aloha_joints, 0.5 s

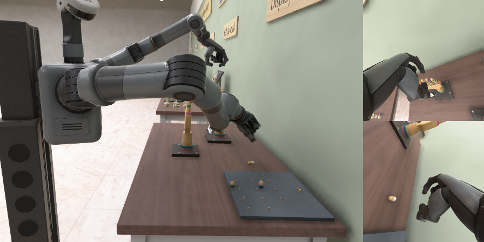R joints 89 61 -105 100 21 -28 47, 711 -106 858, 58 -24 -78, 55 82 15, 15, tips 18 25 107, 26 68 109, 6 44 74, -13 40 66. L joints 98 65 -61 70 -98 85 -151, 658 196 1123, 0 0 -100, -100 -3 0, 14, tips 17 -25 107, 26 -68 110, 6 -44 75, -13 -40 67. Torso joints 510. Base. Camera 130 -974 1156, 29 93 -23, 96 -29 3
[1.712, 1.136, -1.069, 1.220, -1.714, 1.477, -2.644, 0.15, 0.017, -0.025, 0.107, 0.026, -0.068, 0.110, 0.006, -0.044, 0.075, -0.013, -0.040, 0.067, 1.552, 1.059, -1.824, 1.753, 0.370, -0.497, 0.823, 0.16, 0.018, 0.025, 0.107, 0.026, 0.068, 0.109, 0.006, 0.044, 0.074, -0.013, 0.040, 0.066, 0.510, 0.000, 0.000, 0.000]

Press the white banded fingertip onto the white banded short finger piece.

[1.712, 1.137, -1.069, 1.222, -1.714, 1.477, -2.643, 0.15, 0.017, -0.025, 0.107, 0.026, -0.067, 0.109, 0.006, -0.044, 0.075, -0.013, -0.041, 0.066, 1.126, 0.968, -1.520, 1.495, -0.162, -0.190, 0.806, 0.16, 0.018, 0.025, 0.107, 0.026, 0.068, 0.108, 0.006, 0.044, 0.075, -0.013, 0.040, 0.067, 0.510, 0.000, 0.000, 0.000]
